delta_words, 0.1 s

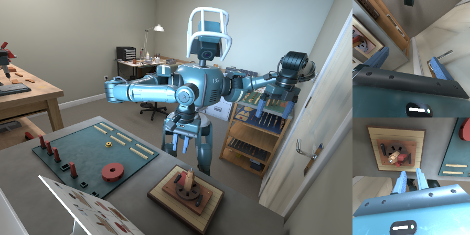R 53 374 481, 0 100 -1, -95 0 31, 26. L 418 255 595, 0 100 0, 99 0 11, 110. Base. Camera 575, 5 46 89, 99 -10 0

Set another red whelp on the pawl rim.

R left 60 down 10 away 15 cw 16 open 1 L right 0 tipaway 0
